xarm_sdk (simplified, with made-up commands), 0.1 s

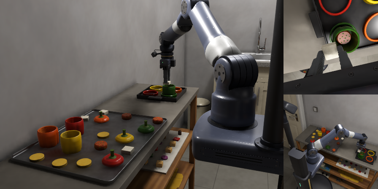R 445 -460 119, 0 1 -100, 3 -100 -1, 33. Base. Camera -3 917 461, 38 -88 -28, -92 -39 -3
arm.set_servo_cartesian([444.6, -459.8, 118.6, -179.4, -0.1, 1.9])
arm.set_gripper_position(254)
base.move(0.0, 0.0, 0.0)

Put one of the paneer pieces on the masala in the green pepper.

arm.set_servo_cartesian([445.8, -495.7, 108.4, -179.8, 0.0, 4.4])
arm.set_gripper_position(239)
base.move(-0.1, -0.2, 0.0)
